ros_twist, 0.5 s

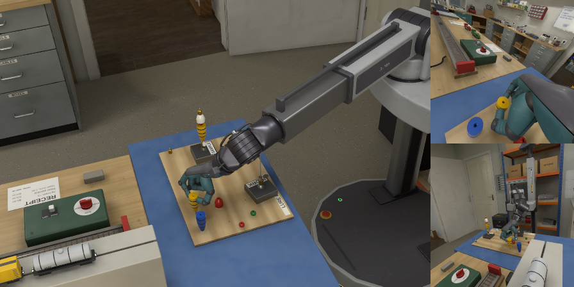R 840 202 63, 32 19 -93, 49 -87 0, 4, tips 18 30 104, 18 64 105, 7 32 73, -8 28 67, -17 30 58. Base. Camera 1094 1246 1126, -23 -74 -63, -93 35 -7

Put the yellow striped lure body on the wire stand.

twist: {linear: {x: -0.105, y: -0.006, z: 0.120}, angular: {x: 0.00, y: 0.00, z: -0.14}}
gripper: {position: 0.000}
thumb: {thumb_x: 0.000, thumb_y: 0.000, thumb_z: 0.000}
index: {index_x: 0.000, index_y: 0.000, index_z: 0.000}
middle: {middle_x: 0.000, middle_y: 0.003, middle_z: -0.004}
ring: {ring_x: 0.000, ring_y: 0.001, ring_z: -0.003}
little: {little_x: 0.000, little_y: 0.000, little_z: -0.002}
cmd_vel: {linear: {x: 0.000, y: 0.000}, angular: {z: 0.000}}
